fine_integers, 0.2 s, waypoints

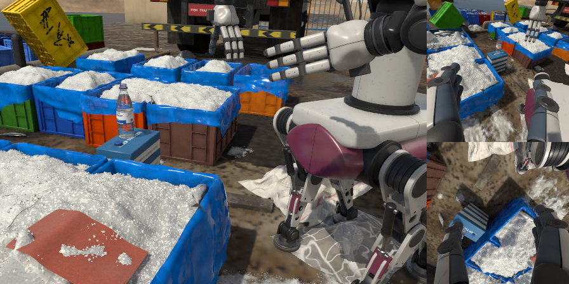R 323 -394 661, -3 0 -100, 0 100 0, 126, tips 0 -75 145, 23 74 147, 0 74 147, -23 74 147. L 429 77 712, 19 -91 -36, -98 -21 2, 126, tips 0 76 145, 23 -74 147, 0 -74 147, -23 -74 147. Camera 906 589 809, -46 -80 -38, -88 48 4
32283,-39395,66057,-10,-31139,-58,12610,0,-7530,14509,2303,7362,14674,0,7362,14674,-2303,7362,14674,42911,7709,71197,16656,-13228,11200,12610,0,7576,14485,2303,-7410,14652,0,-7410,14652,-2303,-7410,14652

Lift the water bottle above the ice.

31186,-39368,62262,-12,-30358,-39,12610,0,-7528,14510,2303,7360,14675,0,7360,14675,-2303,7360,14675,43052,7664,68700,16624,-13220,11225,12610,0,7575,14485,2303,-7410,14652,0,-7410,14652,-2303,-7410,14652
